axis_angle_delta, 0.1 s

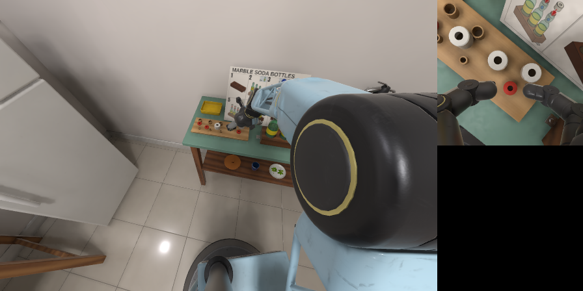R 123 811 65, -11 40 -91, 95 32 2, 36, tips 0 -31 158, 30 124 157, 0 28 160, -30 124 157. Base. Head 83 55. Camera -52 275 675, 7 56 -82, 99 -12 0

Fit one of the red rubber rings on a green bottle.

position: 0.0 -0.1 -1.2; rotation: 0.80 0.07 -0.59 0.2; gripper: 3.6; thumb: 0.0 0.0 0.0; index: 0.0 0.0 0.0; middle: 0.0 0.0 0.0; ring: 0.0 0.0 0.0
head: -0.1 0.0
